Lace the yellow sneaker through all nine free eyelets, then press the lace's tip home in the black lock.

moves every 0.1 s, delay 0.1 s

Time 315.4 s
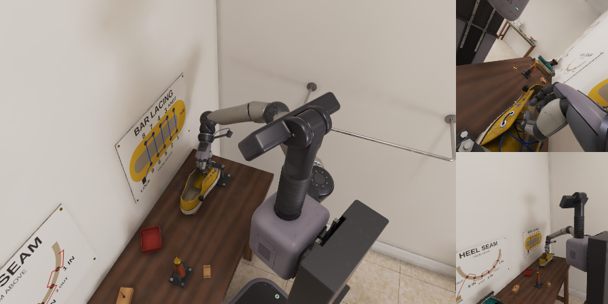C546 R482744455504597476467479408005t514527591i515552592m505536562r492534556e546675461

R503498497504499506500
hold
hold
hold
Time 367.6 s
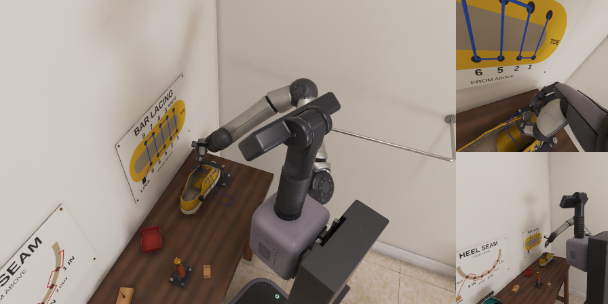C546 R472733461463590476472513595009t514524590i515555592m505537563r492534555e558649452

R500529512500479498500
R500518507501486500500
R500509503501493500500
hold
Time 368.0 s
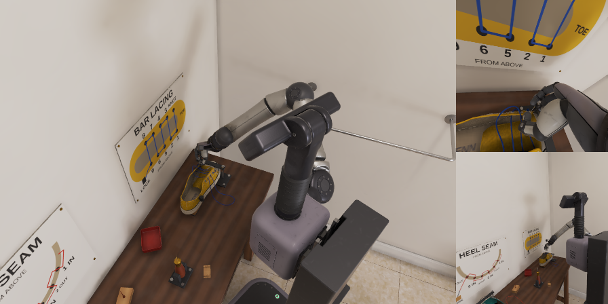C546 R472741464469590469453514587009t514524590i515555592m505537563r492534555e557654455

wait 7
R499499498
hold
hold
hold
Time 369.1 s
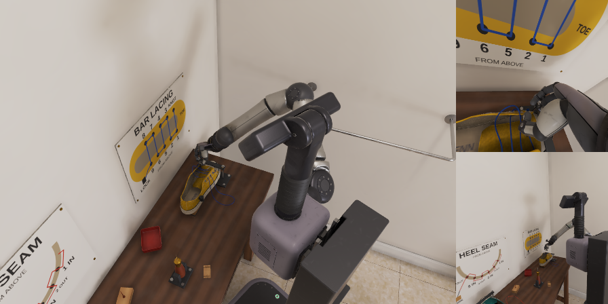C546 R472741464470590469453514587009t514524590i515555592m505537563r492534555e557654455

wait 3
R496501497498497502500
R493503495497494504500
R490506493496493506500
R490507493496494505500
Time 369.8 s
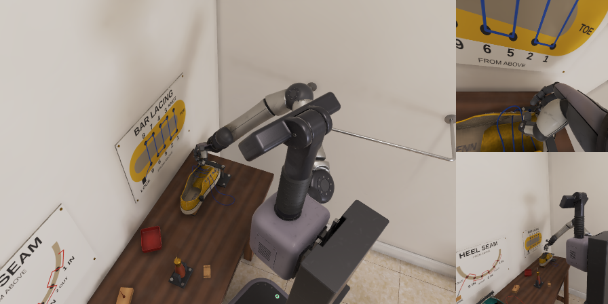C546 R471742463468589466449515585009t514524590i515555592m505537563r492534555e557656456

R492507493497496504500
R495506495
hold
R499501498
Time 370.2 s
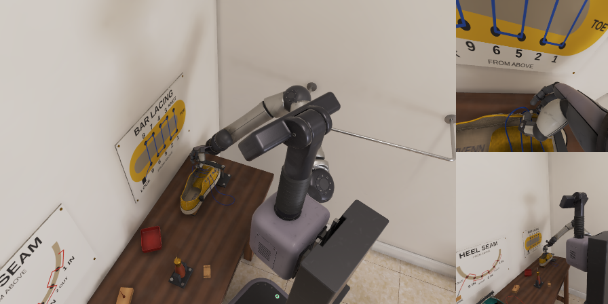C546 R468744461466586462445515582009t514524590i515555592m505537563r492534555e556659457

hold
Rt500503500i500496500
Rt500504500i500495500
Ri500495500
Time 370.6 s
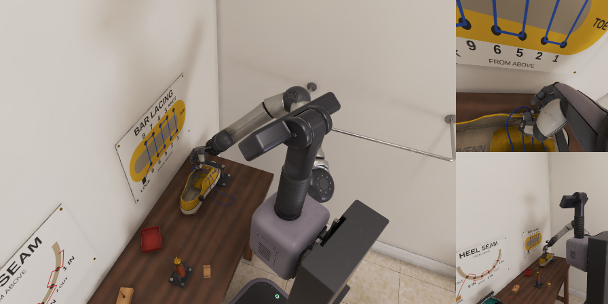C546 R468744461466586462445515582007t514525590i515553592m505537563r492534555e556659457

Rt500503500i501495500
Ri501495500
Ri501495500
Rt500503500i500495499
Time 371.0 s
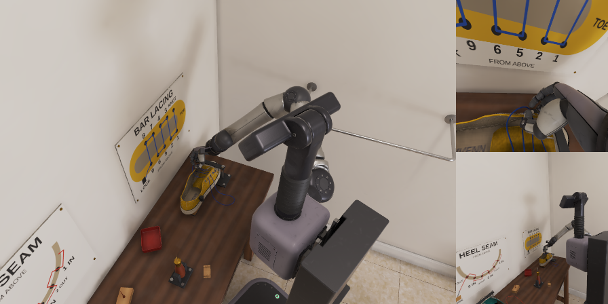C546 R468745461466586462445515582000t514529590i516547592m505537563r492534555e556659457

Rt500504500i500496499
Rt500504500i500495499
Rt500504500i501496499
Rt500504500i501496499
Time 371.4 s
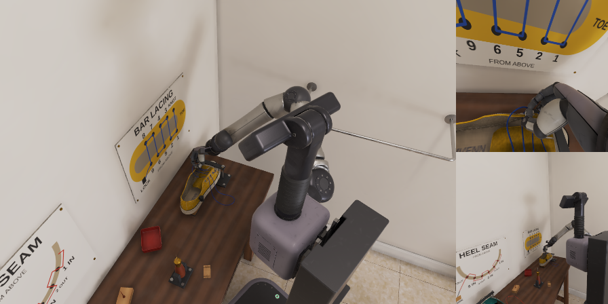C546 R468744461466586462445515582000t514532591i516542592m505537563r492534555e556659457

Rt500505500
Rt500505499
Rt500502498i500498498
Rt502511493i502489492m500500498r500500499
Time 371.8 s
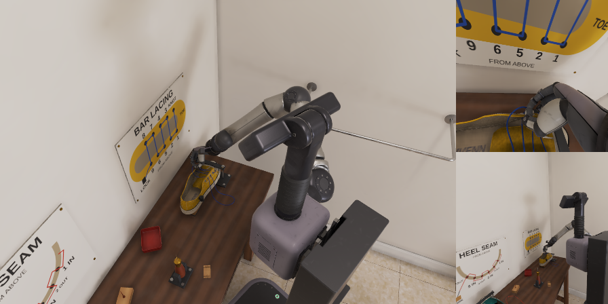C546 R468744461466586462445515582000t514534592i517542593m505537563r492534555e556659457

Rt503519486i504482484m500500497r500500497
Rt505525480i506478478
Ri506479479m500500497
Rt505523481m500500497r500500498
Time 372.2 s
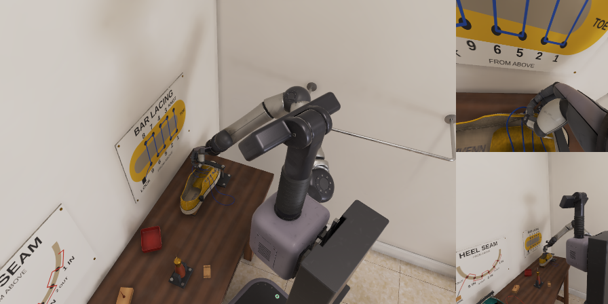C546 R468744461466586462445515582000t514535591i516541591m505537560r492534553e556659457

Rr500500498
Rm500500497r500500498
Rr500500498
Rm500500497r500500498
Rr500501498
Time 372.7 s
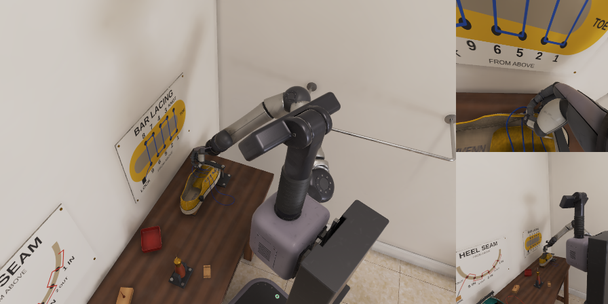C546 R468744461466586462445515582000t514535591i516541591m506537555r492534549e556659457

Rm500500498r500501498
Rm500501498
Rr500501499
Rr500501499
hold
Rr500501499
R499498499
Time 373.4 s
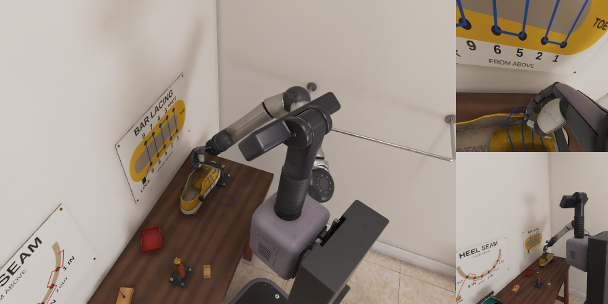C546 R468744461466586462445515582000t514535591i516541591m506538553r492536547e556659457

R498494497501502499500
R496487494501504498500
R495481491502506497500
R495477489503509496500
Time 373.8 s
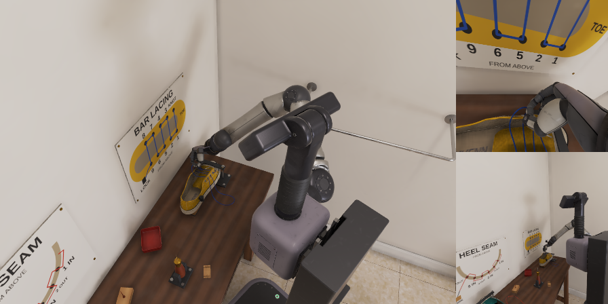C546 R467741460466587464448515584000t514535591i516541591m506538553r492536547e555656456

R498473487505514493500
R501470486507520490500
R504467484509524487500
R506467483510527485500
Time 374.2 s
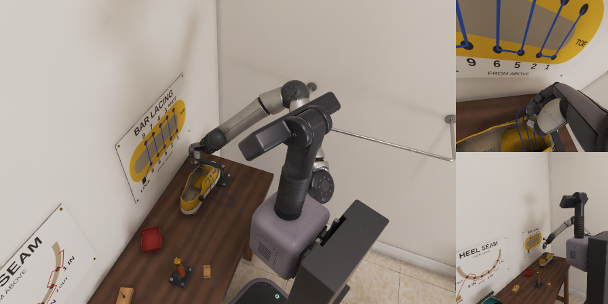C546 R467731456469592477469513594000t514535591i516541591m506538553r492536547e551646448

R507467483510528484500
R507470484510527485500
R505476487508521488500
R503483491505514491500
